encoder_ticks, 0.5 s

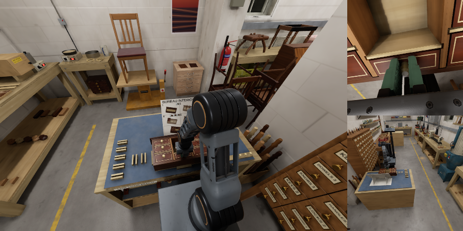R joints -5 20 139 0 21 5, 351 24 886, -1 0 -100, -2 -100 0, 15. Torso joints 531. Base. Head -11 44. Camera 20 151 1562, 70 -14 -70, -19 -98 0
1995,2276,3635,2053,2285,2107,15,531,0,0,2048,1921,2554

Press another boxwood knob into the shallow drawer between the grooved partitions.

1995,2280,3635,2052,2281,2107,27,531,0,0,2048,1920,2554
